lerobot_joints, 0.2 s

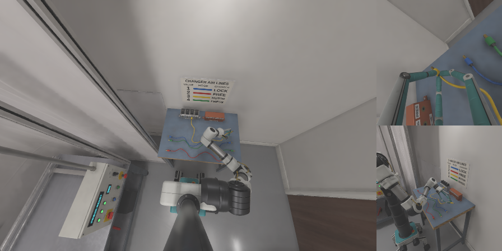R joints 20 29 -51 105 -16 -113 -77, 528 -328 83, 35 -69 -63, -28 57 -77, 8, tips 0 -14 200, 8 4 200, -8 3 200. Torso joints 505. Base. Camera 37 -2 1149, 44 5 -89, 9 -100 0
{"j1.pos": 20.3, "j2.pos": 28.5, "j3.pos": -51.0, "j4.pos": 105.2, "j5.pos": -16.2, "j6.pos": -112.6, "j7.pos": -77.3, "grip.pos": 5, "thumb_x.pos": 0.0, "thumb_y.pos": -13.7, "thumb_z.pos": 199.5, "index_x.pos": 7.7, "index_y.pos": 3.6, "index_z.pos": 200.0, "middle_x.pos": -8.4, "middle_y.pos": 3.5, "middle_z.pos": 199.9, "t1.pos": 504.9, "forward.pos": 0.0, "left.pos": 0.0, "turn_left.pos": 0.0}

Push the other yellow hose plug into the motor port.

{"j1.pos": 22.0, "j2.pos": 30.2, "j3.pos": -56.4, "j4.pos": 107.8, "j5.pos": -21.1, "j6.pos": -110.8, "j7.pos": -80.5, "grip.pos": 0, "thumb_x.pos": 0.0, "thumb_y.pos": -13.9, "thumb_z.pos": 199.6, "index_x.pos": -1.6, "index_y.pos": 2.8, "index_z.pos": 197.0, "middle_x.pos": 1.0, "middle_y.pos": 1.8, "middle_z.pos": 196.7, "t1.pos": 504.9, "forward.pos": -0.1, "left.pos": 0.0, "turn_left.pos": 0.0}
